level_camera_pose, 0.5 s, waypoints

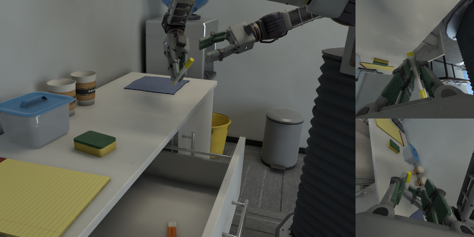R 99 175 1039, -92 32 -22, -38 -67 64, 44. L 7 263 1071, 7 66 -75, 91 26 31, 14. Camera 1122, 1 37 93, 100 -2 0
R525544510408532478462433564044 L502566518507566425591526531014

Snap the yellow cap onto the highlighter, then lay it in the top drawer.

R540541515408532478462433564044 L507573497503580440595517527000
